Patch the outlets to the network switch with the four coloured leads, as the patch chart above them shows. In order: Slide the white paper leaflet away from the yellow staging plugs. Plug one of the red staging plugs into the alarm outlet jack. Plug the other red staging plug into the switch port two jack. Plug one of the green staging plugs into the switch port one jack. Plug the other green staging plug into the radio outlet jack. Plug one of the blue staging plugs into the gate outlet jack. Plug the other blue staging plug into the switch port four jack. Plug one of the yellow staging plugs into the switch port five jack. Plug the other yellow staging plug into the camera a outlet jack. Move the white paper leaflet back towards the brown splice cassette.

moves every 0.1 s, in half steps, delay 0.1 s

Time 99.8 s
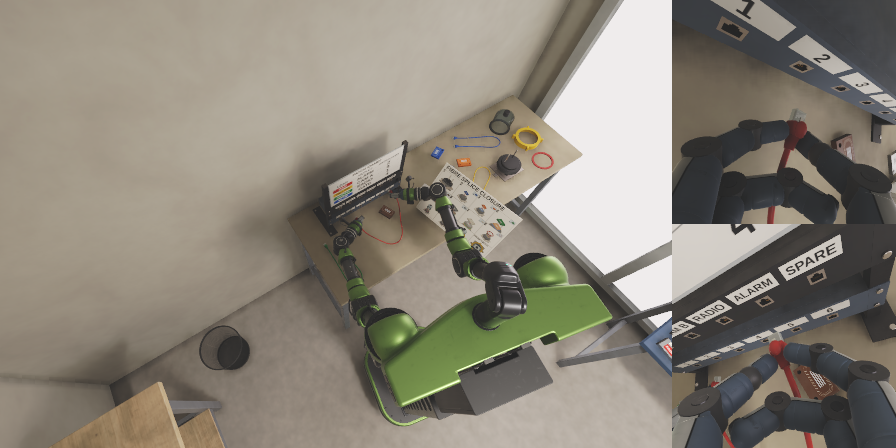C563 R559881480446570546584539539000t500486647i512508643m488478597e623849376 L514909457514573567567443548000t500516648i512495640m488521597e518853331

L482500524
L482498523497500501500
L488498516
hold
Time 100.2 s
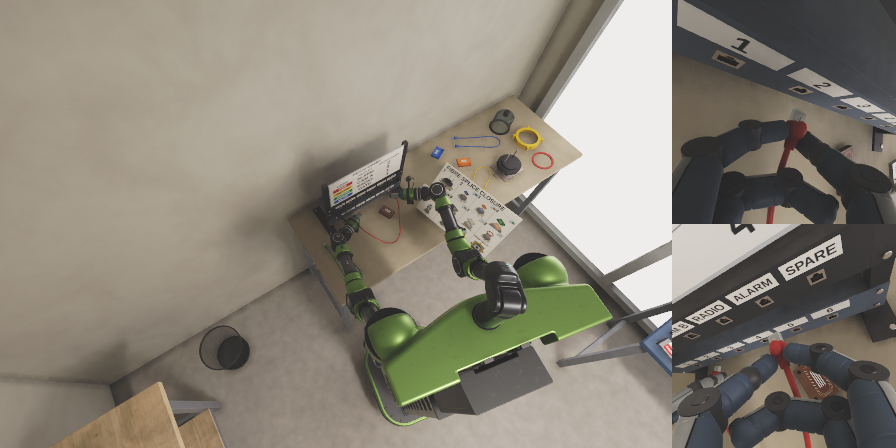C563 R559881480446570546584538539000t500486647i512508643m488478597e623849376 L511910461514574566567444549000t500516648i512495640m488521597e516850337

hold
hold
hold
hold
L496496503501500498500
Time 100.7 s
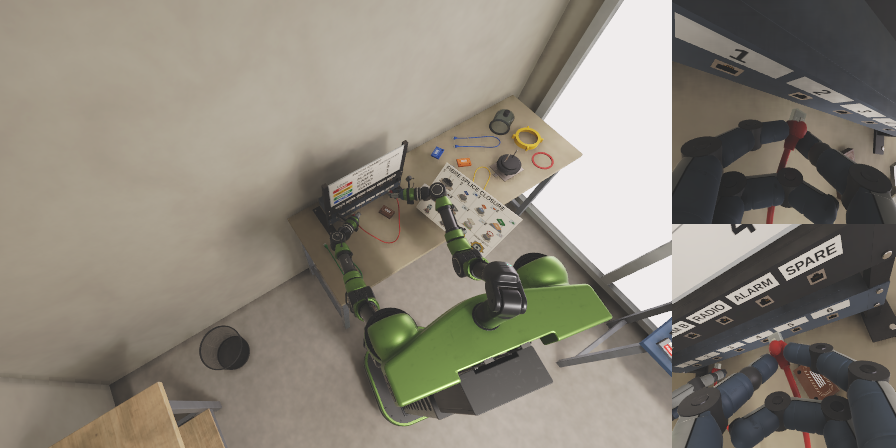C563 R559881480446570546584538539000t500486647i512508643m488478597e624849376 L510909462514574565567444549000t500516648i512495640m488521597e515849339

L494496508502498496500
L492496512
L494496508
L496496505
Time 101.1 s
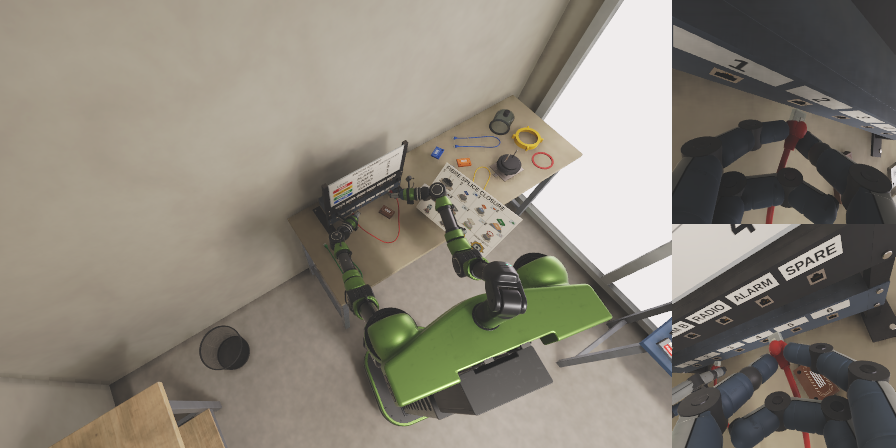C563 R559881480446570546584538539000t500486647i512508643m488478597e623849376 L509909464514574566566443549000t500516648i512495640m488521597e515847341

L497498501
hold
hold
L499496497
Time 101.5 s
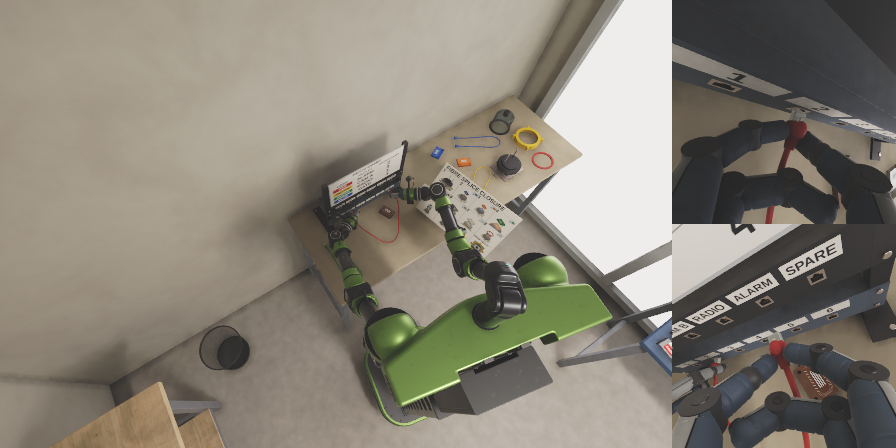C563 R559881480446570546584538539000t500486647i512508643m488478597e623849376 L509909465514574566566443549000t500516648i512495641m488521597e514846342

L497496496
hold
L497498496
L501498498500488500500
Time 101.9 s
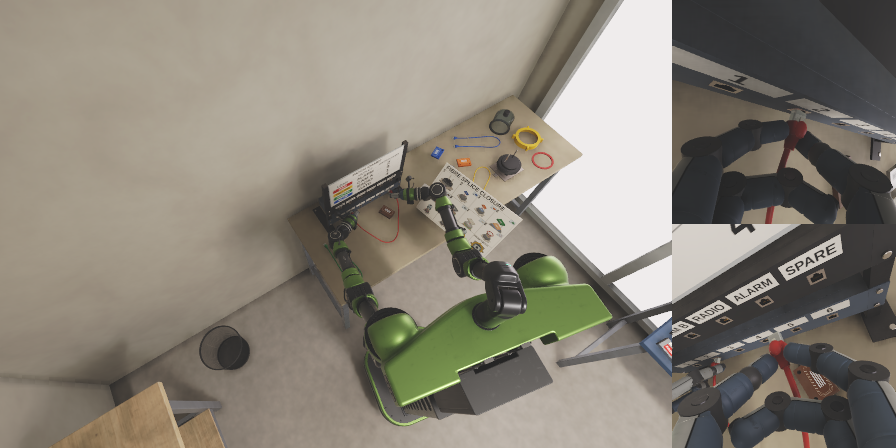C563 R559881480446570546584539539000t500486647i512508643m488478597e624849376 L508909465515574566566443549000t500516648i512495641m488521597e514846342

L504498502500478500500
L507496503500468500500
L509496504502468501500
L506498505502478501500
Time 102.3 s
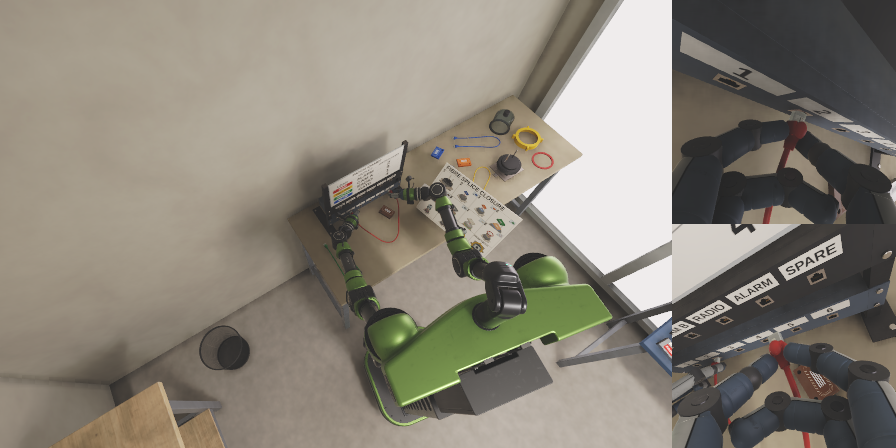C563 R559881480446570546584538539000t500486647i512508643m488478597e624849376 L509909465508574567560443556000t500516648i512495641m488521597e517849339

L502498505
L500498504500496500500
hold
hold
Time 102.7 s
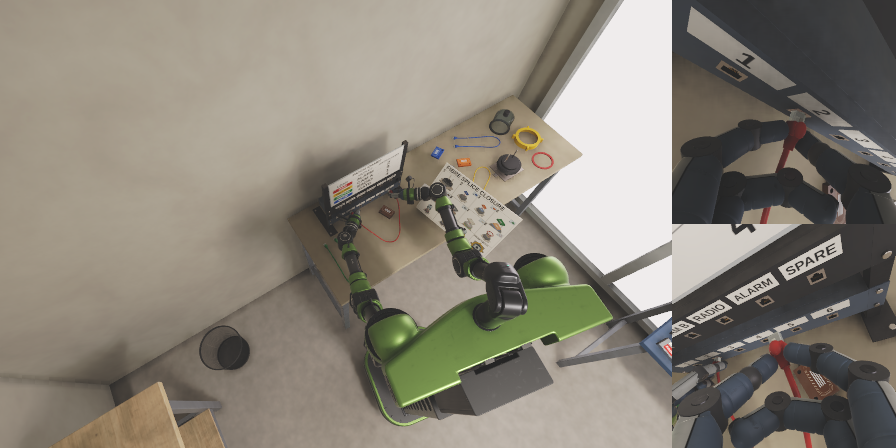C563 R559881480446570546584539539000t500486647i512508643m488478597e623849377 L509909466501574568555443562000t500516648i512495641m488521597e519850337

hold
L496496505499504502500
L493496505499506502500
L492496507
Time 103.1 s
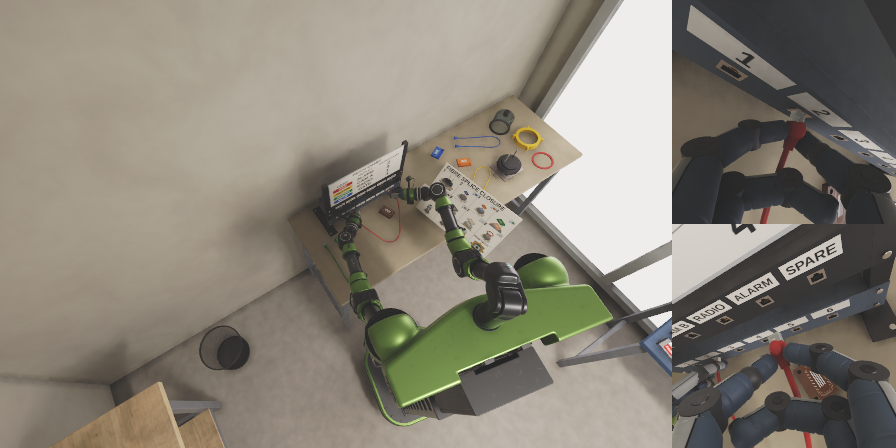C563 R559881480446570546584538539000t500486647i512508643m488478597e623849377 L510910466500574567554443562000t500516648i512495641m488521597e519850337

L490496511
L491496514
L490496515
L489496514
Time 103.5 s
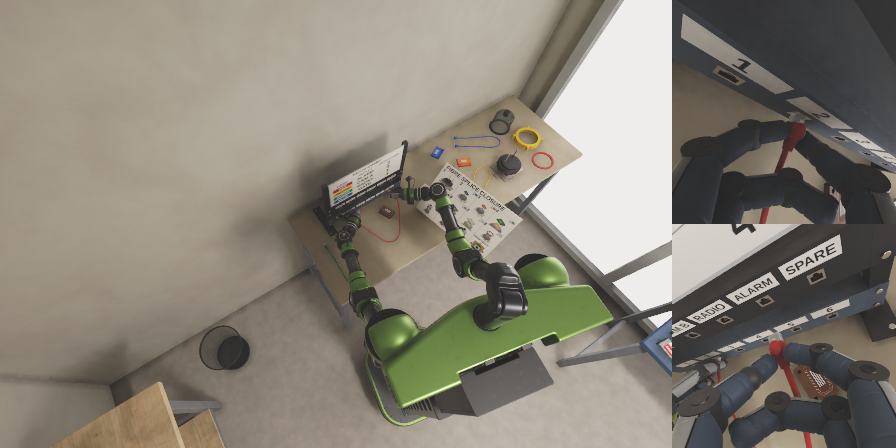C563 R559881480446570546584539539000t500486647i512508643m488478597e623849377 L509910466502574567556444561000t500515648i512495640m488521597e518849339

L488494516
L488492516
L487492518
L487492518501500503500
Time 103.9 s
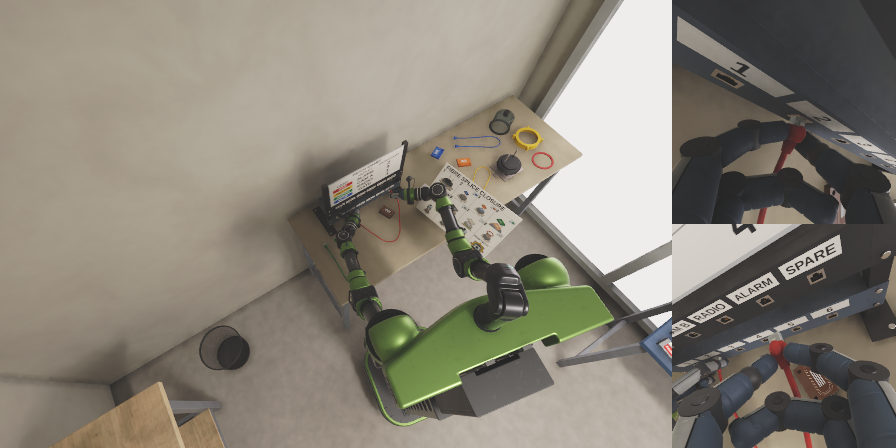C563 R559881480446570546584539539000t500486647i512508643m488478597e623849377 L509910467502574567556444561000t500515648i512495639m488521597e518848340

L488492516
hold
hold
L490490511495502493500
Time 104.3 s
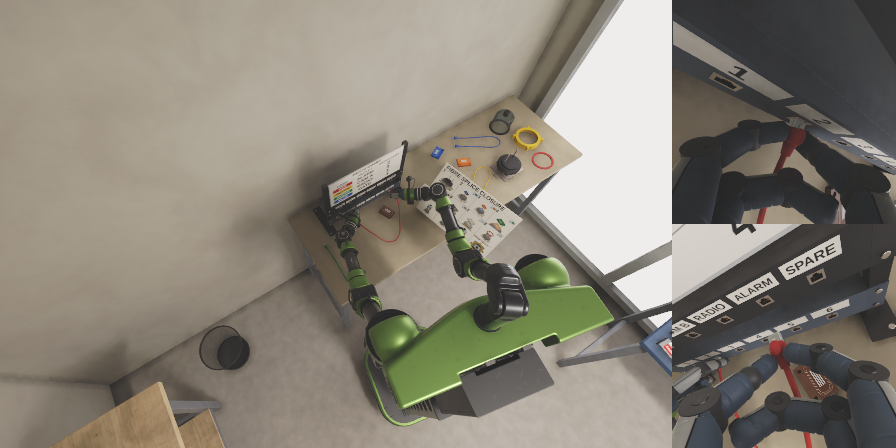C563 R559881480446570546584539539000t500486647i512508643m488478597e623849377 L509910467502575567557444561000t500515648i512496639m488521597e518848341

L491488509487504485500
L492486507483506481500
L493488505483506481500
L492488507488504488500
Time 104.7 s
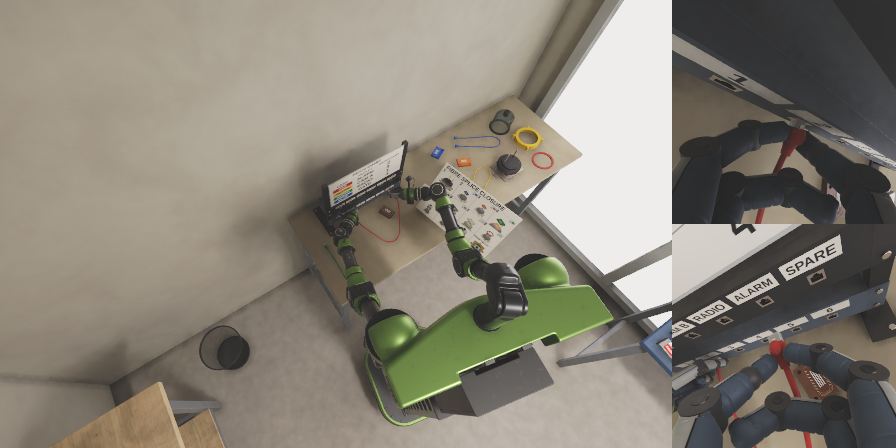C563 R559881480446570546584539539000t500486647i512508643m488478597e623849377 L509910467510579561554444563000t500515648i512496639m488521597e516846343

L490490511495502493500
L502502501495506496500
L502498496496504498500
hold
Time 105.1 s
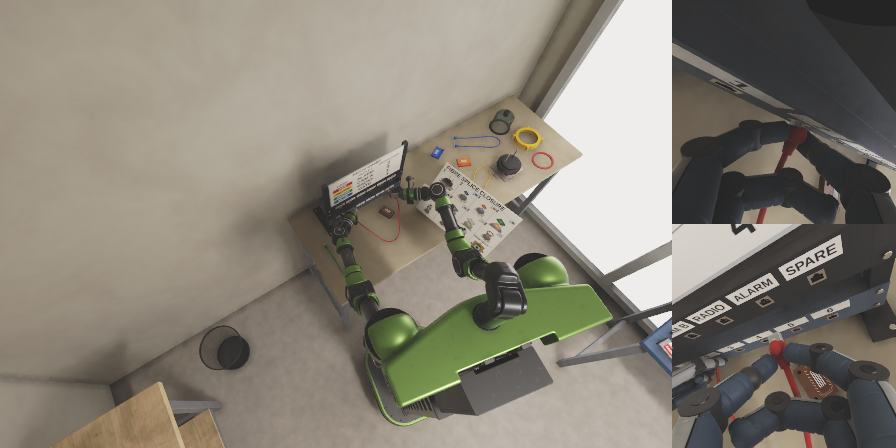C563 R559881480446570546584538539000t500486647i512508643m488478597e623849377 L508910467512579560552444564000t500516648i512496639m488521597e515845344

hold
hold
Lt500505500i500496502
Lt500508499i500481503
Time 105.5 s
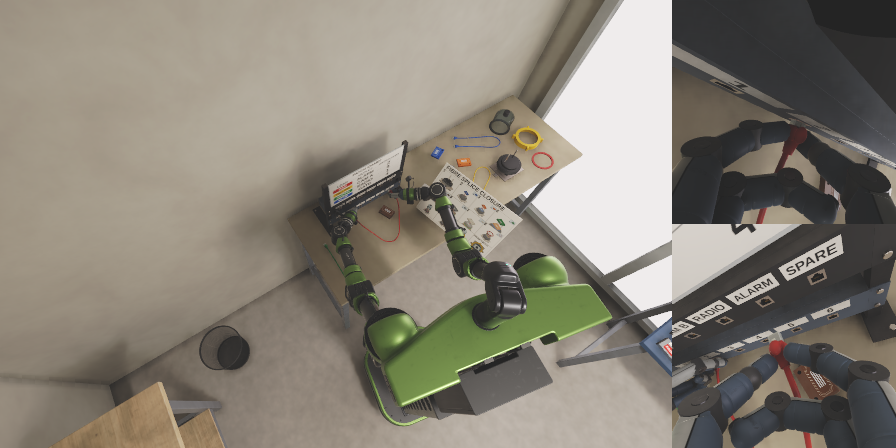C563 R559881480446570546584538539000t500486647i512508643m488478597e623849377 L508910467512580559553445564000t500516648i512496639m488521597e515845344

Lt500510499
Li500481502
Lt500497499i500487503
L499498497t500491499i500496504
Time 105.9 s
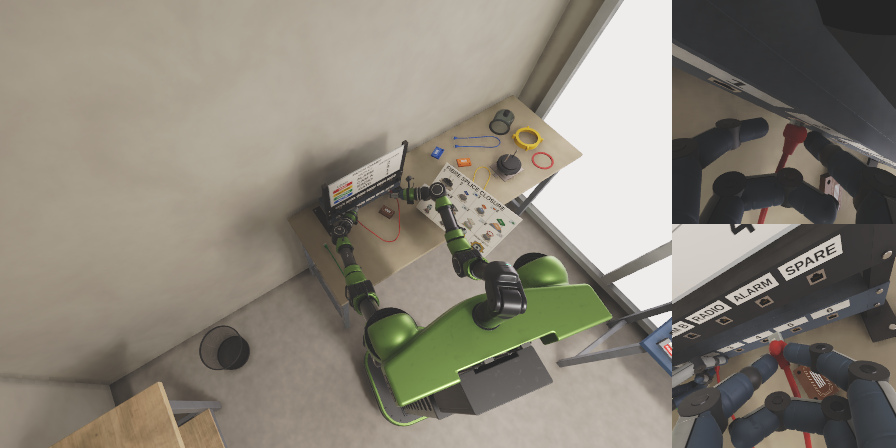C563 R559881480446570546584539539000t500486647i512508643m488478597e623849376 L509910467512580559553445564009t500526647i512477642m488521597e515845344

Lt500490498i500501503
Lt500493499i500504502
Lt500494498
Lt500492498
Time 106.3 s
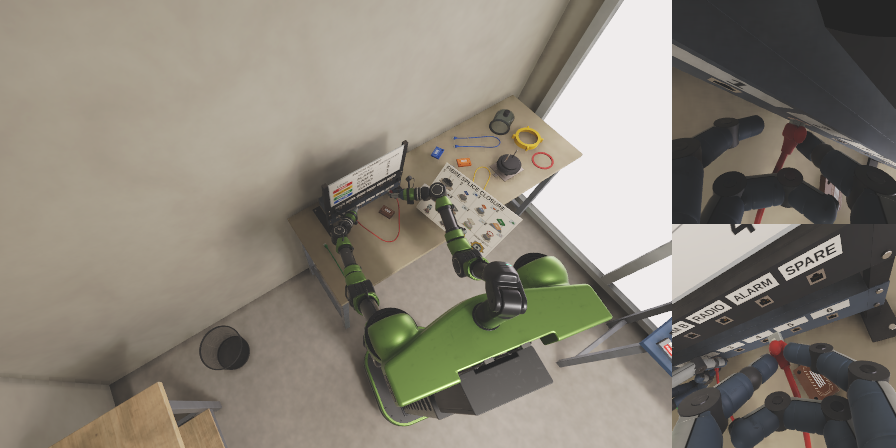C563 R559881480446570546584539539000t500486647i512508643m488478597e624849376 L509910467512580559553445564001t500517646i512476646m488521597e515845344

Lt500490497
Lt500490497
Lt500490497
Lt500492497
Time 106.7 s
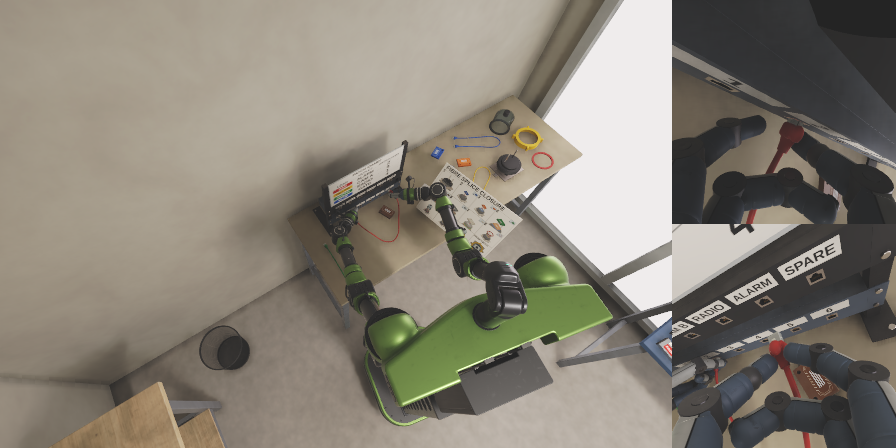C563 R559881480446570546584539539000t500486647i512508643m488478597e624849376 L509910467512580559553444564000t500513646i512477646m488521597e515845344

L500500491t500494498
L502500487t500496498
L502500486499498502500t500498498
L505498485499494506500t500500499
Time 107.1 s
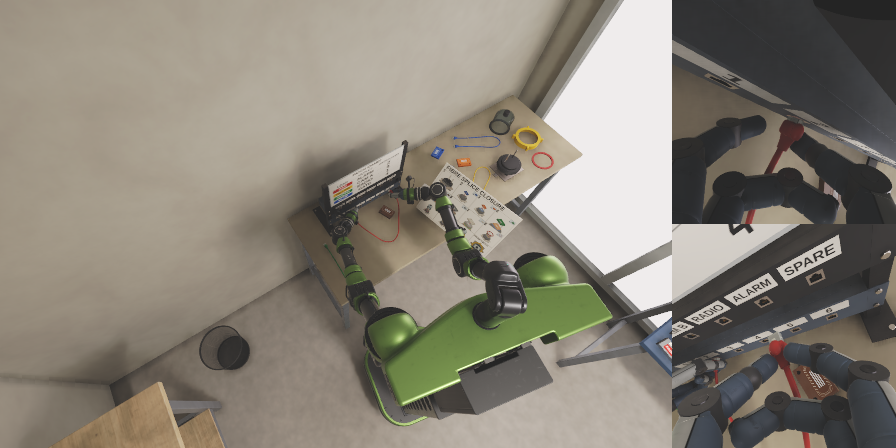C563 R559881480446570546584539539000t500486647i512508643m488478597e624849376 L509910467512580559553445564000t500512645i512477646m488521597e516845344

L504496487498490513500t500501499
L504494491498486517500t500501499
L505494494498484519500t500501500
L506494496498484519500t500499500
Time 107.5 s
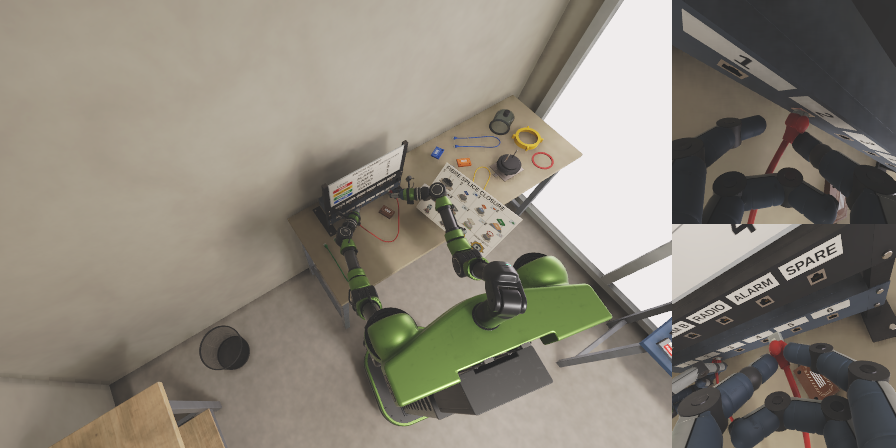C563 R559881480446570546584539539000t500486647i512508643m488478597e623849376 L510910465502581558553449568000t500515645i512477646m488521597e518849340

L506494496498484517500t500498501
L505494498498486517500t500497502
L504494497498486519500t500498501
L504496497498486519500
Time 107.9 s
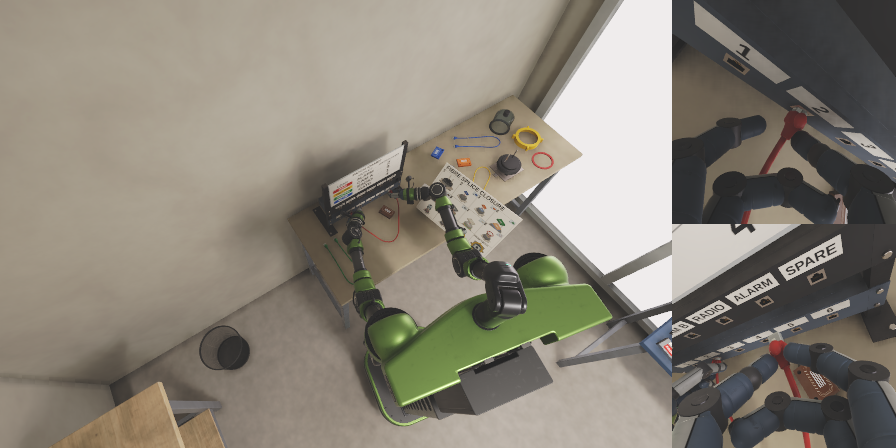C563 R559881480446570546584539539000t500486647i512508643m488478597e623849376 L510909465488582557551456574000t500514647i512477646m488521597e522851337

L506494496498484519500t500499499
L506494496498484517500t500500498
L504494497499488515500t500501497
L502496496500490513500t500501498
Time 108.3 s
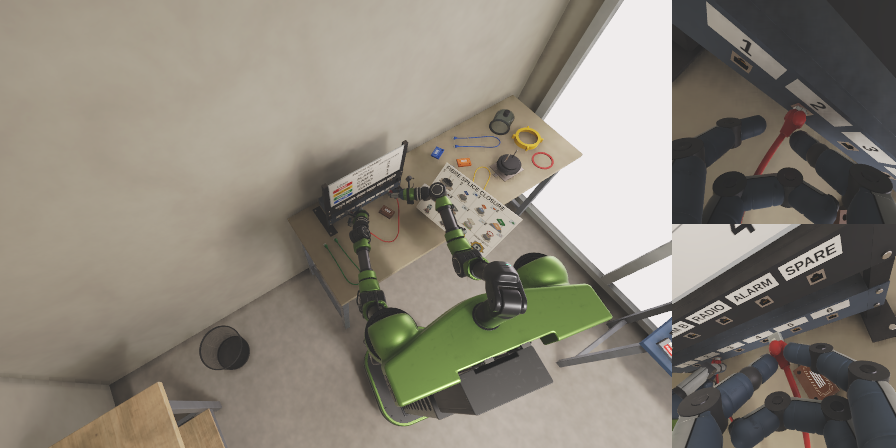C563 R559881480446570546584539539000t500486647i512508643m488478597e623849376 L511908465474580554548463579000t500513645i512477646m488521597e526851337

Lt500501500
Lt500500501
L501496498
hold
